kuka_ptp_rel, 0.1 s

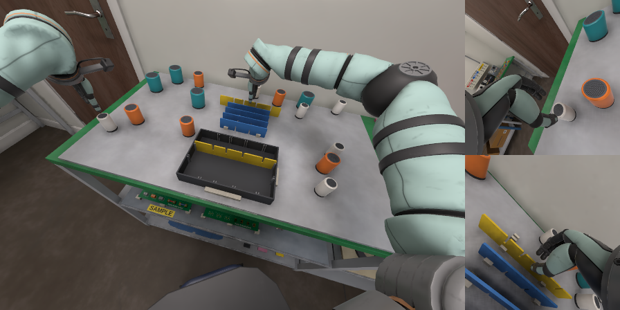R joints 107 59 -91 75 -136 82 -127, 712 -276 71, 0 0 -100, 86 -51 0, 17, tips 12 25 105, 17 54 105, 4 54 105. L joints 93 51 -54 77 86 -112 106, 700 227 113, 0 0 -100, -87 -49 0, 42, tips 12 -12 104, 18 -67 105, 4 -67 105. Torso joints 136. Base. Head -17 38. Camera 219 -26 413, 56 -23 -80, -28 -96 8

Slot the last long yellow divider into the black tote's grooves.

R: PTP_REL {A1 -0.73, A2 -0.23, A3 -0.03, A4 0.03, A5 -0.38, A6 -0.61, A7 0.77}
R: GRIP(17.0)
L: GRIP(42.0)
